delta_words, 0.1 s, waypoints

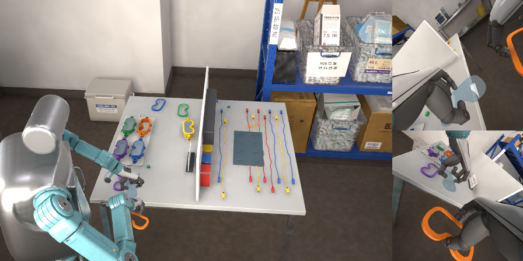R -266 1390 1210, 0 100 -1, 44 1 90, 47, tips 15 14 125, 21 76 125, 5 76 125. L -299 1389 1381, 0 100 0, -97 0 -24, 19, tips 17 -23 106, 17 -70 108, 6 -44 67. Base. Camera 1483, 0 60 80, 100 -1 0

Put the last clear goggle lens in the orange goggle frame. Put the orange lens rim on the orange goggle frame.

R away 1 close 14t501511499i500494499m500495499 L left 1 away 1 cw 1 close 14t501497499i500504499m500500500 B445571465
